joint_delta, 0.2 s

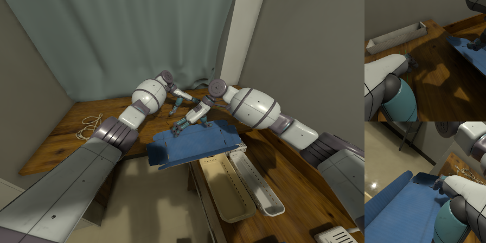R joints 86 45 -54 98 100 -82 -58, 686 -143 142, 2 2 -100, -22 98 1, 119, tips 22 -45 130, 29 159 131, 6 160 131. L joints 99 -2 -43 37 78 -88 -49, 870 -135 134, -28 -3 -96, -12 99 0, 119, tips 21 44 130, 30 -160 130, 6 -160 131. Torso joints 409. Base. Head -9 40. Camera 230 -13 610, 76 -11 -64, -15 -99 0

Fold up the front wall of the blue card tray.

R493491492480509486500500t500500500i500500500m500500500 L511494496471514495493500t500500500i500500500m500500500 B500500500
